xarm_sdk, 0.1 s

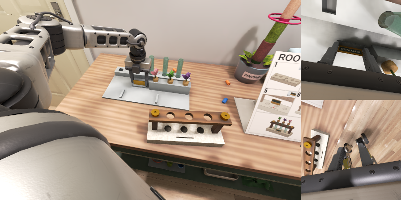R 370 -140 231, 0 0 -100, -33 -94 0, 36. L 458 421 37, -2 -1 -100, 48 -88 -1, 59. Base. Head 40 49. Camera 100 50 482, 50 42 -75, 64 -77 0
right.set_servo_cartesian([370.3, -139.8, 230.7, -179.9, 0.1, -19.6])
right.set_gripper_position(280)
left.set_servo_cartesian([457.6, 420.9, 37.1, -179.7, 1.2, 28.5])
left.set_gripper_position(458)
base.move(0.0, 0.0, 0.0)
head.move(39.9, 49.0)

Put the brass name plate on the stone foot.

right.set_servo_cartesian([370.5, -139.9, 230.8, -179.9, 0.1, -19.6])
left.set_servo_cartesian([457.6, 420.9, 40.6, -179.7, 1.2, 28.5])
left.set_gripper_position(443)
